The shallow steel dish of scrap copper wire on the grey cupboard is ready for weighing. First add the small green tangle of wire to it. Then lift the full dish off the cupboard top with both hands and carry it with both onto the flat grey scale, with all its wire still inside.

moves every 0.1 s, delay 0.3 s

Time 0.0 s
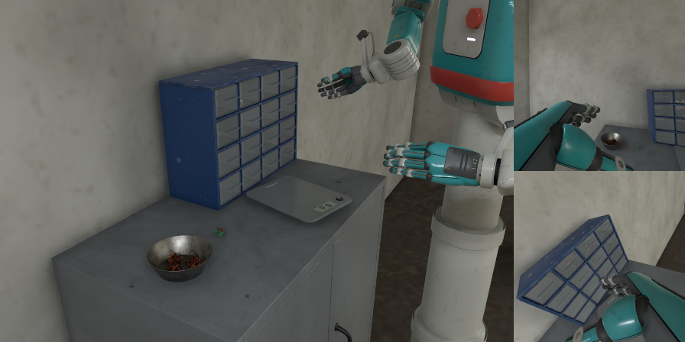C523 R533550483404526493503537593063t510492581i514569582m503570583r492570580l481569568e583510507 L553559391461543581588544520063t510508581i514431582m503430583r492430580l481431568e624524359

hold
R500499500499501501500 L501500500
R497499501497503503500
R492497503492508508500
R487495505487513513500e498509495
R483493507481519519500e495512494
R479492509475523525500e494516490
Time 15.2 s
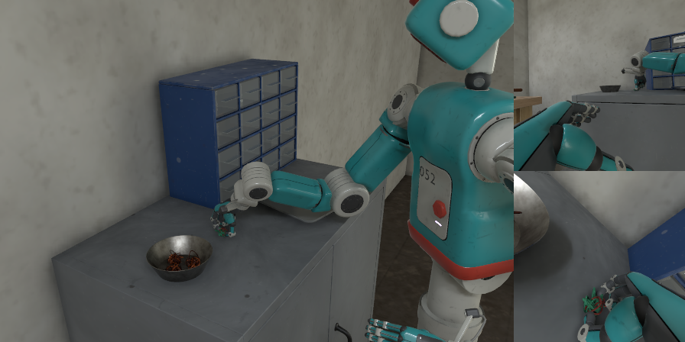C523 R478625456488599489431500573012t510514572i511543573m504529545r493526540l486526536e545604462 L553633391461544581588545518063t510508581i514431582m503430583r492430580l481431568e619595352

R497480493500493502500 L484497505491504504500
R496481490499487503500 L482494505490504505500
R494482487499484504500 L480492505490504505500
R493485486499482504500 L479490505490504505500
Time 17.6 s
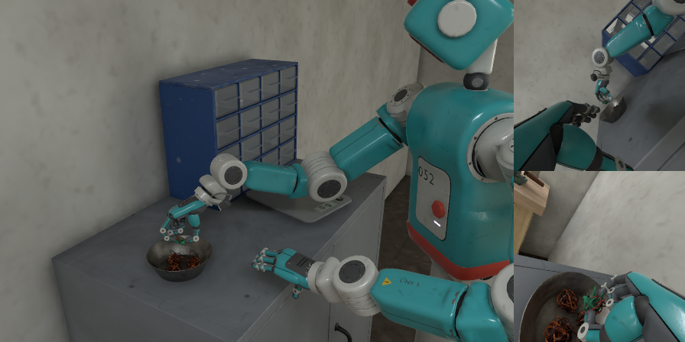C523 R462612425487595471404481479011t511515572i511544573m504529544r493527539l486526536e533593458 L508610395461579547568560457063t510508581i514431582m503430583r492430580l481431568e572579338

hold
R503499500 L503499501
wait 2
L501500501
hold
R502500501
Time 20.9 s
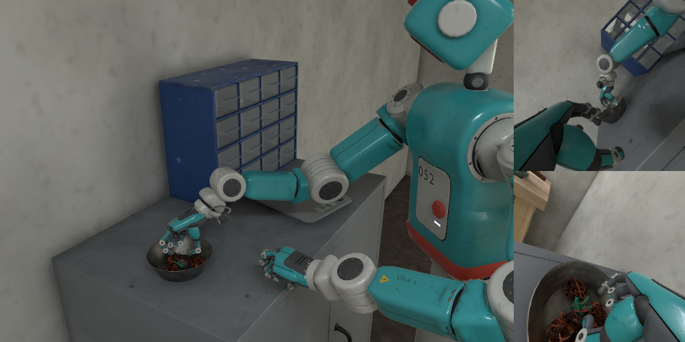C523 R461618425487595471404481479021t510509572i511551573m504529545r493527539l486526536e533594458 L506610396460580546567559455035t510491582i515445583m504446583r493473544l486475539e571578338

R503486509505489505500t500501500r500500501l501500501 L486500508495502502500t500506501i500499501m500500501
R504488509507486507500r500500501 L486499508495502502500r500500501
R504490510507485508500r500500501 L486499508495502502500i500499500
R504491511507485507500r500500501l500500501 L486499508495502503500
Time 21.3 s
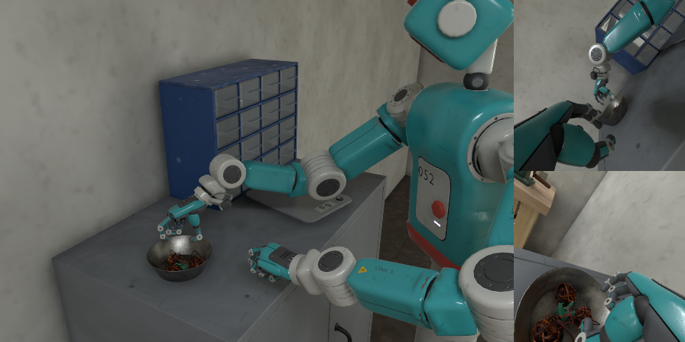C523 R461612428486595474408477469023t510508572i510553572m504529549r493526541l486525538e532593461 L500610399460582541564558449024t510483582i515450583m504450582r494473543l486474539e564576342

R503493512507485507500r500500501 L485499508495502503500
R504494512507485507500 L485500508495502502500
R504496512507486507500 L485499508495501502500
R504497511507486507500 L486499507495501502500
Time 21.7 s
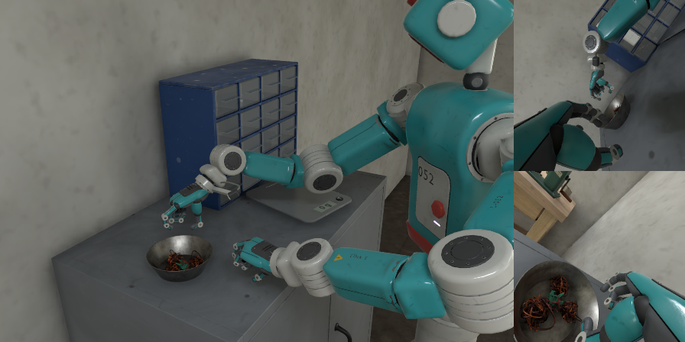C523 R462608432480596480420472447022t510509572i510553572m504529549r494526543l486525539e532591466 L493610402458583537560556443030t510489582i515449583m504449583r493473544l486475539e557574346

R504498511507485508500 L486500507495502502500
R504499510508485508500 L485500507496502503500
R504501510508485507500 L485499507496502503500
R504502509507485507500 L486499508495502502500
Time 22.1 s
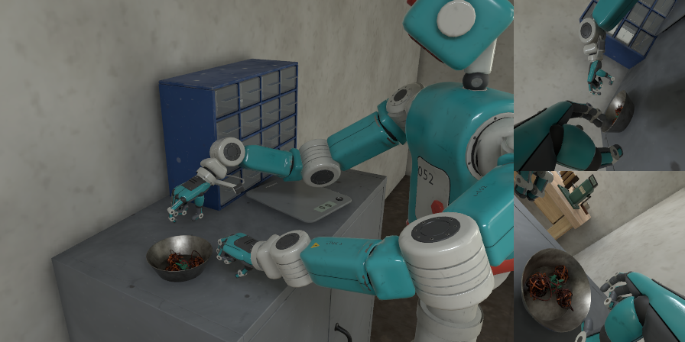C523 R463607437473595485436471429022t510509572i510553572m504529549r494526543l486525539e532590471 L486610405457584532558553438030t510489582i515449583m504449583r493473544l486475539e551571352

R504503508507485507500 L487499508495502502500
R504504506507485507500 L487499507495502503500
R503505504508486508500 L487500506495502502500
R503505502507486507500 L488500506495502502500
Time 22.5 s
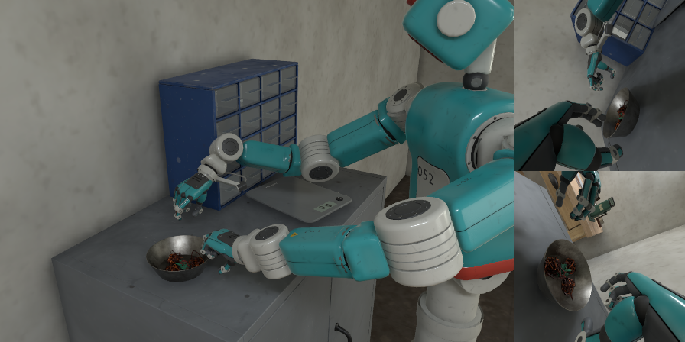C523 R463608441466593488456473414022t510509572i510553572m504529549r494526543l486525539e532588473 L479610408455585527554550432030t510489582i515449583m504449583r493473544l486475539e546569359

R503504501506488506500 L490499505496501502500
R503503499505491505500 L493499503497501502500
R503502498503494503500 L497499502
R503501499502496502500 L500499501
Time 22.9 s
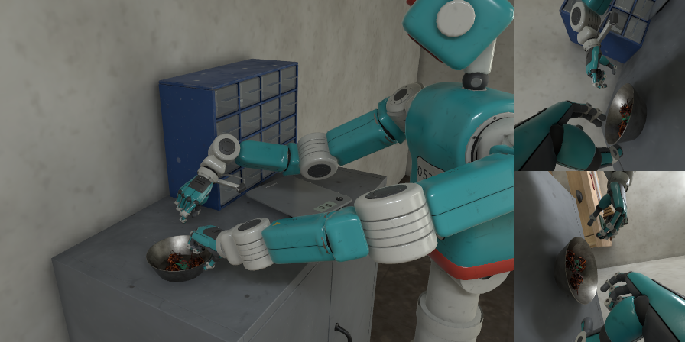C523 R463611443459591490477479405022t510509572i510553572m504529549r494526543l486525539e531587473 L473610410453585522551547428030t510489582i515449583m504449583r493473544l486475539e542569367

hold
hold
R502499499
hold
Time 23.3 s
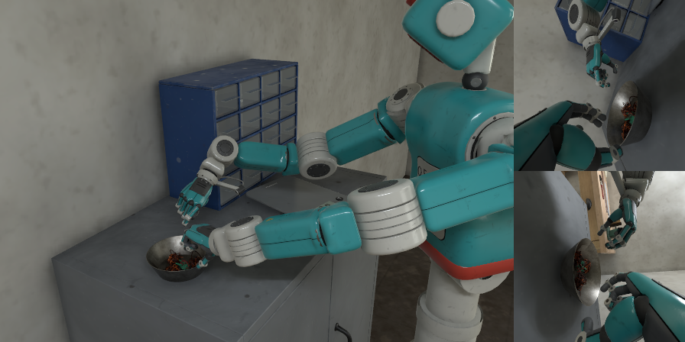C523 R463612443456589490484481403022t510509572i510553572m504529549r494526543l486525539e531587473 L471610411452585522550546427030t510489582i515449583m504449583r493473544l486475539e541569370

hold
R503499499 L504499498
hold
L504498498
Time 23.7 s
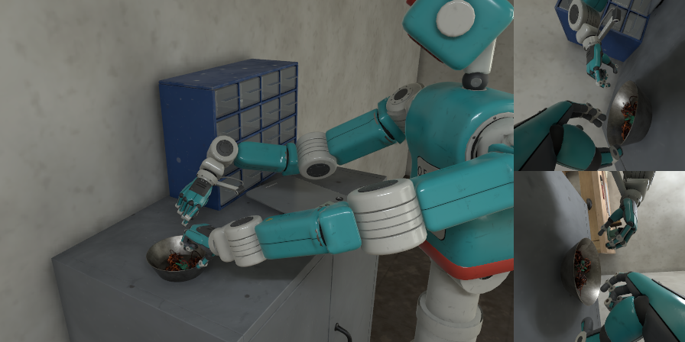C523 R463612443456589490484481403022t510509572i510553572m504529549r494526543l486525539e531587473 L471610411452585522550546427030t510489582i515449583m504449583r493473544l486475539e541569370

L503498498499500500500
hold
hold
R502509495501499500500t500504500i500495500 L501509502t500494500i500505500m500505500
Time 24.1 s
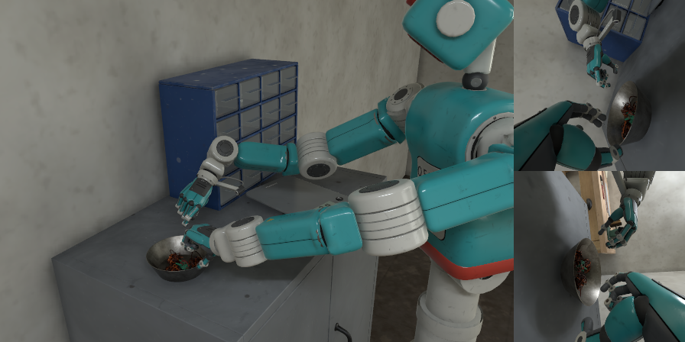C523 R463612443456589490484481403022t510509572i510553572m504529549r494526543l486525539e531587473 L472610411452585521550546426030t510489582i515449583m504449583r493473544l486475539e542569369

R502518490 L499519504
R502520489 L499521505t500494500i500505500m500506500
R502516492t501503500i501495500 L500516504t500494500i500505500m500506500
R503511494t501504500 L501510503t500495500i500505500m500506500
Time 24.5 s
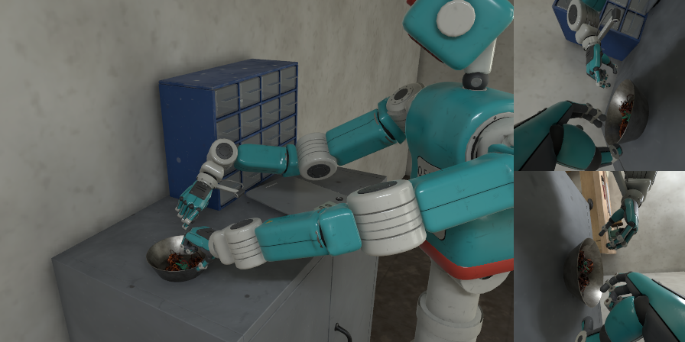C523 R463616441457590490484482403018t510511572i510550572m504529549r494526543l486525539e531588471 L471614412453585521550546426023t510485582i515452583m504453583r493473544l486475539e541572373

R503506496t501504500i501496500 L503506502t500495500i500505500m500506500
R503502498t500503500i500496500 L505502500t500495500i500505500m500506500
Rt500503500i500496500 Lt500494500i500505500m500506500
Ri500496500 Lt500494500i500505500m500506500
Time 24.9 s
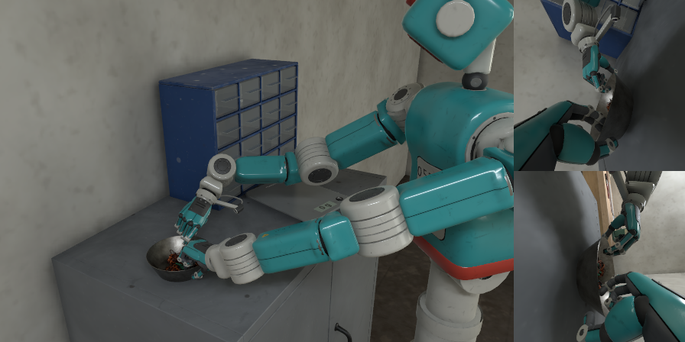C523 R463621438457590490484482403012t511515572i511545572m504529549r494526543l486525539e531589468 L469620413453586521550546426011t510479582i515458583m504459583r493473544l486475539e542578385

Rt500503500i500496500 Lt500494500i500506500m500501499
Rt500497500i501496500 Li500506499
Ri501496500 Lt501486494i499507497m499510495r500500499
Ri501495500 Lt503475486i497512494m498516492r500500498l500500498
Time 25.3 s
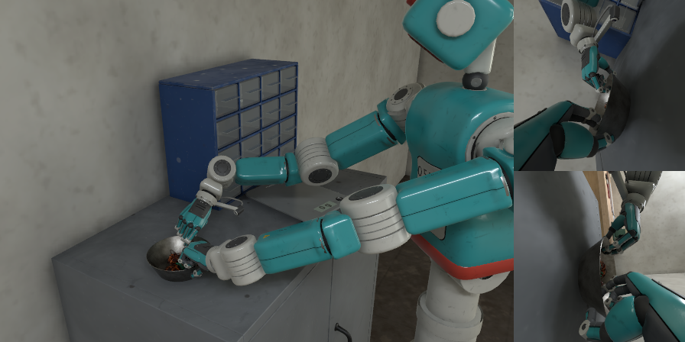C523 R463621438457590491484482403006t511518572i512541573m504529549r494526543l486525539e531589468 L469620413453585521550546426002t510474583i516463584m505462584r493473544l486475539e542579386

Ri500496500 Lt504474483i496513492m498517491
R503499499i500496500 Lt504476486i496512494m498515492r500500498
Rt500504500i500498499 Lm498514492r500500498l501500498
Rt501511497i502492495m500500499r500501499l500501499 Lt504474483i496513493m498516490
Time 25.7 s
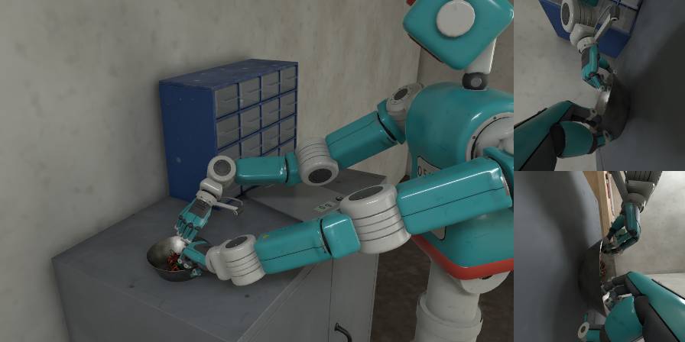C523 R463621438457590491484482403008t511515572i512536573m504529549r494526543l486525539e531589468 L469620413453585521550546426000t510472582i517464583m505464583r493473542l486475538e542579386

Rt502518493i503486489m500500498r500500498l500500498 Lt505471480i495515492m498517489r500500498
Rt503519490i505483485l501500498 Lt506469478i496517491m498519488l500500498
Rt502514492i504485486m500500498r500500498l501500498 Lm498519487r500500498
Rt502515491i504483485m500500498r500500498
Rl500500498 Lr500500498l500499499
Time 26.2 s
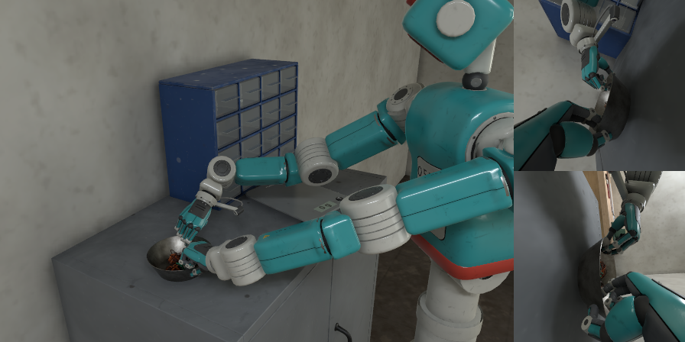C523 R463622438457590490484482403000t512524570i512534572m504529547r494527542l486526538e531589468 L469620413453585521550546426000t510472582i516464583m505463584r494473540l487474536e542579386

Rm500500498r500500498
Ri504482485m500500498
hold
R504497501 L505496499e499498493
R505493503m500500498r500501499l500501499 L506491501e496493481
R508489507500502500500 L509487504500501501500e496488474
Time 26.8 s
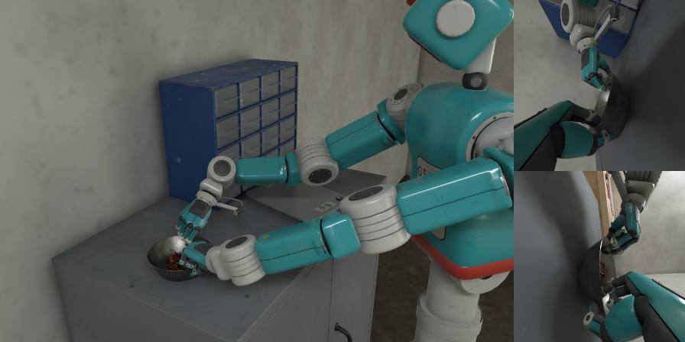C523 R463621438457590490484482403000t512525571i513534573m504529544r494526539l486526535e531589468 L469620413453585521550546426000t509472582i515464583m504463583r494474537l486474534e542579386

R513486511500503501500 L513484508500502500500
R519485517500503501500t502515489m500501499 L518484514500503500500
R524484524500504500500 L522483520500504500500
R529485530500505500500 L526484526500504500500
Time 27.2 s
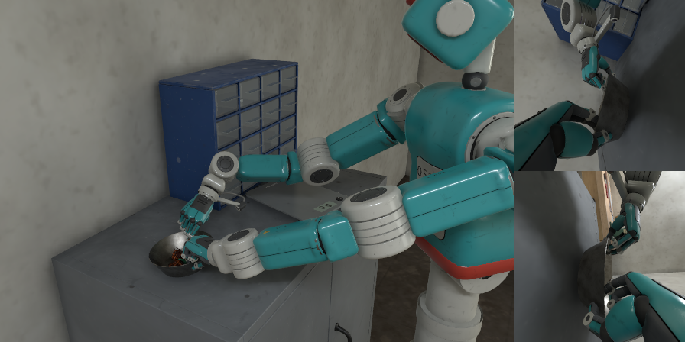C523 R465618441456589491482482403000t512524571i513534573m504529542r494527538l486526534e533591472 L471617416453585522548546425000t510471582i515464583m504464583r494474537l486473534e541574377

R533486534501505500500 L529485530500505500500
R535488537501505500500 L532487533500505500500
R536490538500505500500 L532489535500505500500
R536492538500505500500 L532491535501505500500
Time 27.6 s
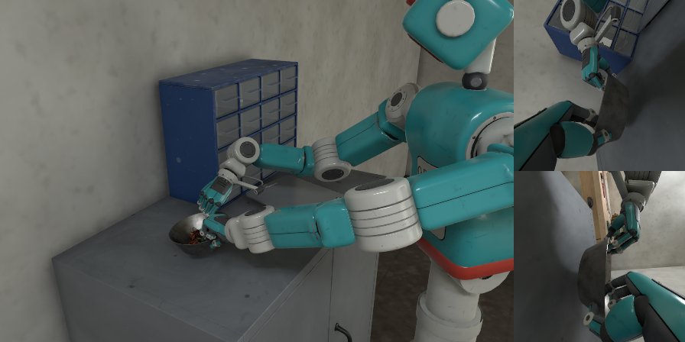C523 R476612452455589494477481405000t512525571i513534573m504530541r494527538l486527534e543593486 L480611427454585525544546422000t510471582i515464583m504463584r494474537l486473534e541568372

R537493538501505500500 L532493535501505500500
R537495538501505500500e539496518 L533495536500505501500
R537496538500505500500e538501509 L533496536500505501500
R537498538500505499500 L532497536500505500500e500509520
